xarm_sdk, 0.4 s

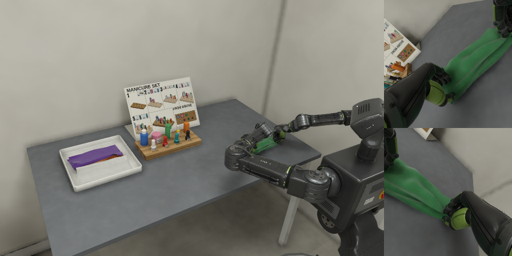R 574 -125 18, 10 1 -99, 99 8 10, 5, tips 15 36 124, 21 56 125, 4 57 125, -13 57 122, -27 59 109. L 561 80 17, 1 0 -100, -100 8 -1, 29, tips 15 -25 124, 21 -68 125, 4 -69 125, -12 -70 121, -28 -71 109. Base. Camera -488 1033 967, 75 -42 -51, -46 -89 5
right.set_servo_cartesian([573.6, -125.2, 17.5, 174.1, 0.0, 94.5])
right.set_gripper_position(47)
right.move_thumb(15.1, 36.4, 124.3)
right.move_index(20.8, 56.0, 125.2)
right.move_middle(3.7, 57.4, 125.3)
right.move_ring(-12.7, 57.1, 121.8)
right.move_little(-27.3, 59.0, 109.5)
left.set_servo_cartesian([560.8, 80.1, 16.5, -179.2, 0.3, -94.9])
left.set_gripper_position(257)
left.move_thumb(14.9, -24.9, 124.2)
left.move_index(20.8, -68.5, 125.0)
left.move_middle(3.6, -69.3, 124.9)
left.move_ring(-12.3, -69.7, 121.2)
left.move_little(-27.8, -71.2, 109.3)
base.move(0.0, 0.0, 0.0)

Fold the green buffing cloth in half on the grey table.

right.set_servo_cartesian([580.9, -124.0, 15.7, 176.2, -0.1, 94.5])
right.set_gripper_position(614)
right.move_thumb(15.1, 7.6, 124.2)
right.move_index(20.7, 101.4, 121.4)
right.move_middle(3.7, 85.4, 125.2)
right.move_ring(-12.7, 84.2, 121.7)
right.move_little(-27.8, 88.3, 109.7)
left.set_servo_cartesian([558.8, 80.4, 14.3, -179.1, 0.4, -94.9])
left.set_gripper_position(451)
left.move_thumb(14.9, -10.8, 124.0)
left.move_index(20.8, -77.4, 125.0)
left.move_middle(3.6, -77.3, 124.9)
left.move_ring(-12.3, -77.7, 121.2)
left.move_little(-27.8, -80.2, 109.3)
base.move(0.0, -0.1, 0.0)
